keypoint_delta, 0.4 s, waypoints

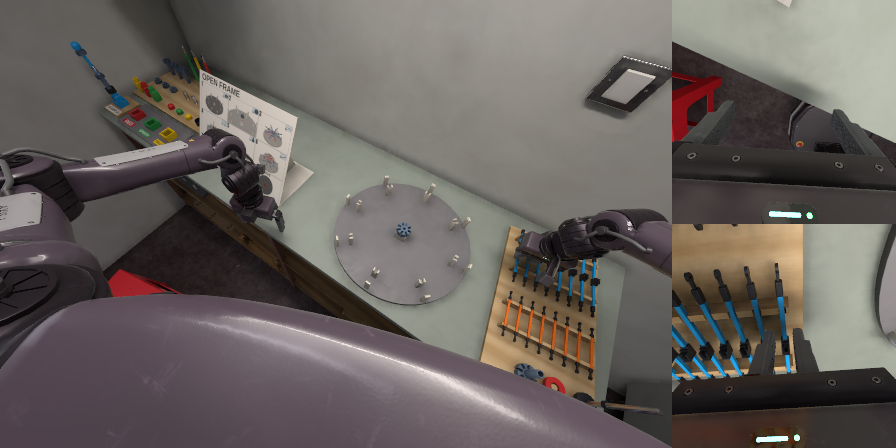R 525 658 278, 13 96 23, -88 0 48, 20. L -221 656 387, 0 100 0, 96 0 -26, 110. Base. Camera 1484, 0 86 51, 100 0 0

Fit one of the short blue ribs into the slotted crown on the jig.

R501528500 L500500500500500500500500500
